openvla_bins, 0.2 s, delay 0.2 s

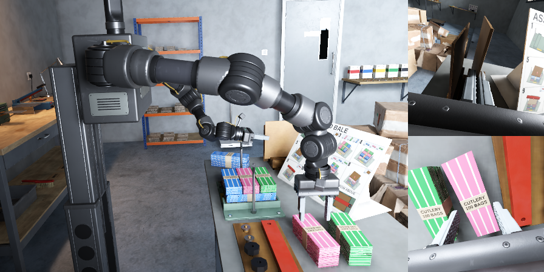R 315 227 942, 4 96 27, -100 4 1, 62. L 296 7 1575, 99 14 10, 6 27 -96, 3. Base. Camera 583, -3 -96 -27

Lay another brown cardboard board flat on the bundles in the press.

128 128 128 128 128 128 143 90 122 124 126 128 129 1 128 128 128
